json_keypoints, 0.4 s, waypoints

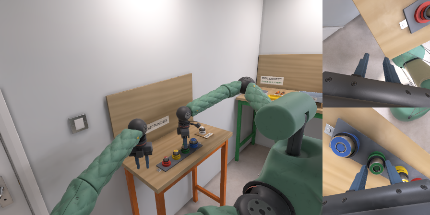R 624 -75 60, 0 0 -100, -73 68 0, 44. L 598 269 107, 0 0 -100, -68 -74 0, 35. Base. Camera -60 674 673, 72 -61 -33, -67 -74 -9
{"right": {"points": [623.4, -74.7, 180.3, 647.0, -96.6, 60.4, 600.0, -53.1, 60.3]}, "left": {"points": [598.3, 268.7, 226.7, 579.4, 248.3, 106.8, 616.6, 288.8, 106.6]}, "base": [0.0, 0.0, 0.000]}

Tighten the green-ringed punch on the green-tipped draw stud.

{"right": {"points": [624.7, -74.5, 180.0, 655.4, -69.6, 59.8, 592.3, -80.1, 60.3]}, "left": {"points": [598.4, 268.9, 226.7, 579.3, 248.4, 106.8, 616.5, 288.9, 106.6]}, "base": [0.1, 0.1, 0.000]}
